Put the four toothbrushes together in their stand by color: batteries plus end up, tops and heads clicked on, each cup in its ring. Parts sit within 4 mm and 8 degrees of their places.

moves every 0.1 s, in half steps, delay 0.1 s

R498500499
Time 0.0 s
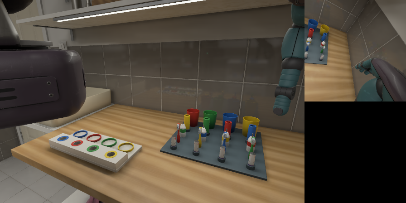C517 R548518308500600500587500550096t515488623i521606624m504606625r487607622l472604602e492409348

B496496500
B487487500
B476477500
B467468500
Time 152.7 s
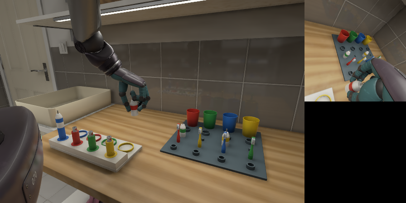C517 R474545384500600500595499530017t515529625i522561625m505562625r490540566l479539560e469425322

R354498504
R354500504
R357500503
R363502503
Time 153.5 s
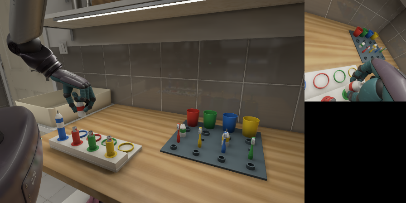C517 R431546386500600500595499530017t515529625i522561625m505562625r490540566l479539560e455432340

R477528499
R492524499
hold
hold
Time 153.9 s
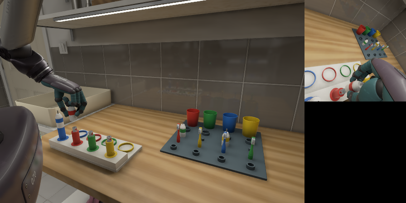C517 R427550386500600500595500530017t515529625i522561625m505562625r490540566l479539560e453435344

hold
hold
R500508496500500504500
R500518496501500507500
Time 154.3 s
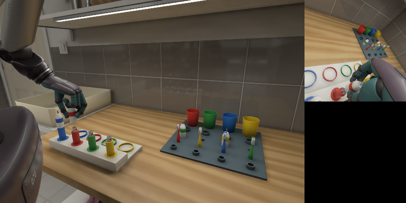C517 R426551386500600500595500530017t515529625i522561625m505562625r490540566l479539560e453435344

R500526496
R502528496502500505500
R501524498
R499524497
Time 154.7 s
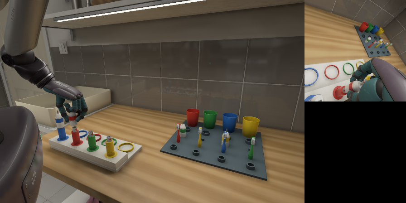C517 R426555386497600501595503530017t515529625i522561625m505562625r490540566l479539560e454437346

R499524497
R499526497
R501520498
hold
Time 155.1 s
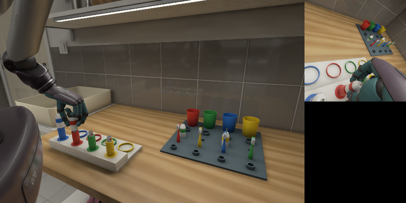C517 R426559386496600501595503530017t515529625i522561625m505562625r490540566l479539560e454440348

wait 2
Rt500501500i499500500m500499501
R499502497m500500501
R499514497499500497500t500499500i500501500m500501500
R499532497498500495500t500498500i500503500m500503499
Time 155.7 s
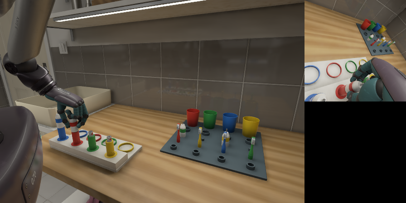C517 R426560386497600501595503530019t514528625i521562626m505562625r490540566l479539560e453440349

R499552497498500495500t500495500i500505500m500505500
R499564497498500495500t500492499i501510500m500510500
R501560498t501494499m501508500
R501552498t501497499i502505500
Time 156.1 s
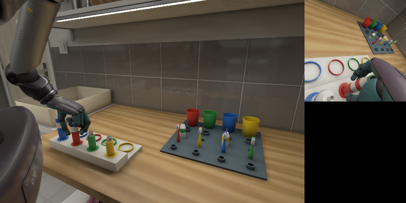C517 R426569386499600499595501530035t515521624i522571625m505571625r490540566l479539560e451447355

R501540498
R500534496t500501500m501500500
R500536496
R499540497
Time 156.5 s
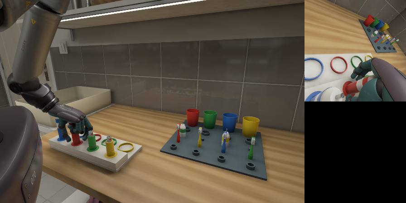C517 R427574386500600500595500530036t515521624i524572626m506572625r490540566l479539560e450451358

R499534497
hold
hold
R499532493
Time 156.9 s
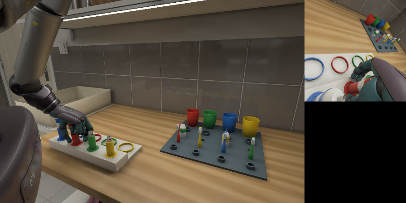C517 R427574387499600500595501530036t515521624i524572626m506572625r490540566l479539560e450451358

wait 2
R499518493
R499500493
R499470493
R498436495
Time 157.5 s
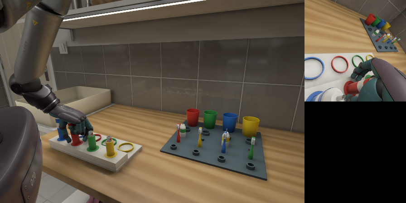C517 R427572386499600499595502530036t515521624i524572626m506572625r490540566l479539560e451450357

R500396496
R501370494
R504360495
R507360499
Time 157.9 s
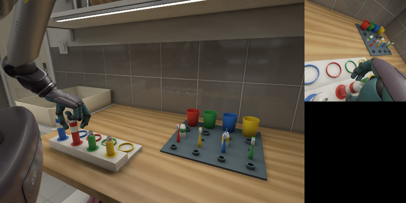C517 R427555386499600500595501530036t515521624i524572626m506572625r490540566l479539560e453438347

R521364503
R537370505
R560388509
R579412513
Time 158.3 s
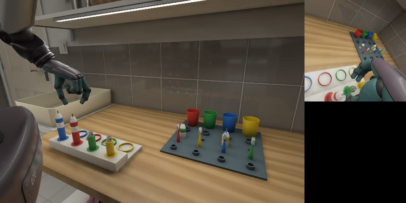C517 R433532388499600500595501530036t515521624i524572626m506572625r490540566l479539560e456426331

R595444518
R607468520
R619486523
R631494525
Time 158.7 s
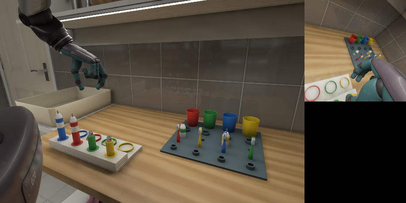C517 R448527391499600499595501530036t515521624i524572626m506572625r490540566l479539560e461422321

R637498525
R639500526
R639500526
R639502526
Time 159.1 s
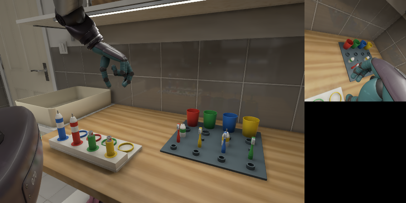C517 R470527396499600499595501530036t515521624i524572626m506572625r490540566l479539560e468423317

R637508525
R637516525
R636526524
R634536524
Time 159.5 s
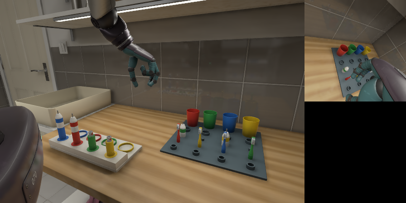C517 R492529401499600499595501530036t515521624i524572626m506572625r490540566l479539560e476427318

R627550523
R621562522
R611578520
R599590517
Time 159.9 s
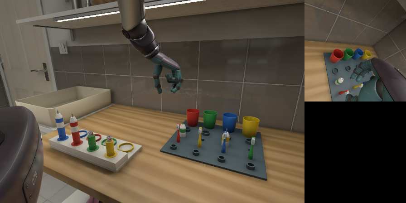C517 R512539405499600499595501530036t515521624i524572626m506572625r490540566l479539560e486435322

R579600513
R557602510
R533592504
R515574500
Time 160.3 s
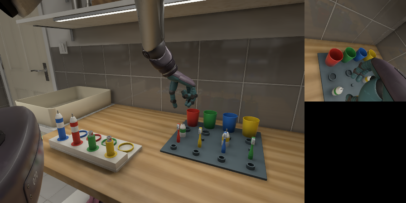C517 R524557407499600499595501530036t515521624i524572626m506572625r490540566l479539560e493446328

R505548498
hold
hold
hold
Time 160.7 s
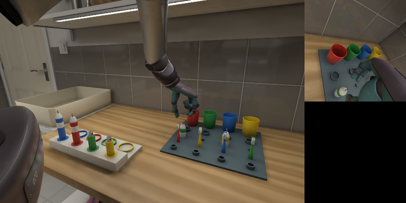C517 R524561407499600500595501530036t515521624i524572626m506572625r490540566l479539560e495450330

hold
hold
R499510497
R499522497501500498500
R499544497
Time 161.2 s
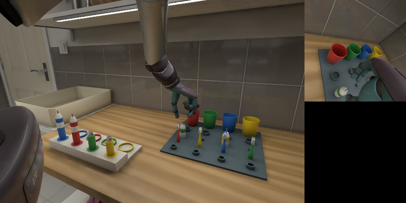C517 R524563407500600500595501530036t515521624i524572626m506572625r490540566l479539560e495451331

R498558499
R498566499
R499566497
R500556496
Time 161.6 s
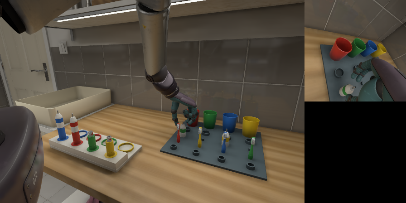C517 R524573407500600500595500530036t515521624i524572626m506572625r490540566l479539560e496457335

R499542497
R499524497
R499512497
hold
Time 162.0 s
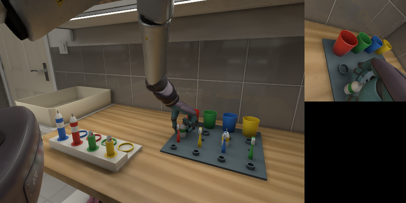C517 R524578407500600500595500530036t515521624i524572626m506572625r490540566l479539560e497460337

hold
hold
Rt501506500i497492500m498493500
Rt501509501i497489500m498489501
Rt501508500
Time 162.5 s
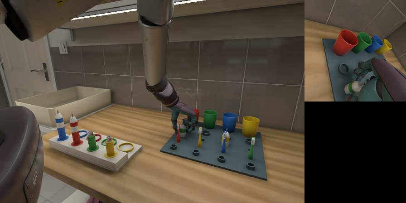C517 R524578407500600500595500530025t516526624i521566626m505566625r490540566l479539560e497461337

hold
Ri500497499
Rt500504499i501495499m500498499
Rt500506499i501493498m499497498
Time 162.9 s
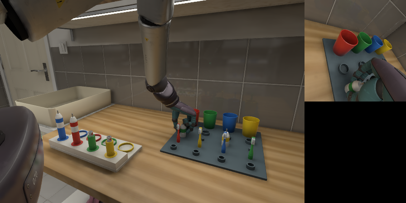C517 R524578407500600500595500530019t516528625i521562626m504562626r490540566l479539560e497461337

Rt500508499i500492499
Rt500509498i499492498m499497498
Rt500511498m500498499
hold
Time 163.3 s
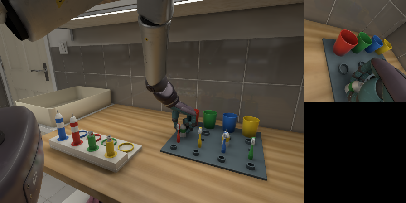C517 R524578407500600500595500530017t515528625i522560626m503560624r490540566l479539560e497461337

hold
R499484497
R499468497
R495444496
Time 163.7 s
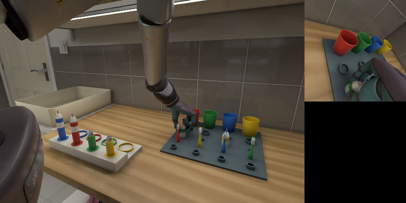C517 R524577407500600500595500530017t515529625i521561626m503560625r490540566l479539560e496459336

R488424493
R471404487
R452392481
R431392472
